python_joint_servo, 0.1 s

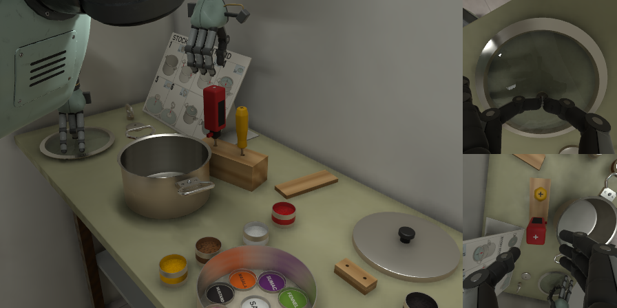R joints 110 16 -117 80 -73 22 -18, 603 -105 288, 0 0 -100, -99 15 0, 58, tips 0 -39 145, 23 37 146, 0 37 146, -23 37 146. L joints 84 31 -126 64 -52 10 -20, 604 322 28, 0 2 -100, 86 52 1, 1, tips 0 13 128, 23 -99 132, 0 -5 129, -23 -97 134. Torso joints 890. Base. Camera -328 -488 588, 83 30 -47, 34 -94 0
right.servo_j([1.924, 0.276, -2.034, 1.399, -1.271, 0.392, -0.321])
right.gripper.move(0.058)
right.move_thumb(0.000, -0.039, 0.145)
right.move_index(0.023, 0.037, 0.146)
right.move_middle(0.000, 0.037, 0.146)
right.move_ring(-0.023, 0.037, 0.146)
left.servo_j([1.463, 0.543, -2.197, 1.119, -0.911, 0.174, -0.355])
left.gripper.move(0.001)
left.move_thumb(0.000, 0.013, 0.128)
left.move_index(0.023, -0.099, 0.132)
left.move_middle(0.000, -0.005, 0.129)
left.move_ring(-0.023, -0.097, 0.134)
torso.move(0.890)
base.move(0.000, 0.000, 0.000)

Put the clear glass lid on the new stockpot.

right.servo_j([1.924, 0.277, -2.034, 1.400, -1.271, 0.391, -0.320])
right.move_index(0.023, 0.038, 0.146)
right.move_ring(-0.023, 0.038, 0.146)
left.servo_j([1.467, 0.545, -2.197, 1.122, -0.913, 0.173, -0.355])
left.gripper.move(0.000)
left.move_thumb(0.000, -0.001, 0.119)
left.move_index(0.023, -0.093, 0.137)
left.move_middle(0.000, 0.015, 0.114)
left.move_ring(-0.023, -0.091, 0.138)
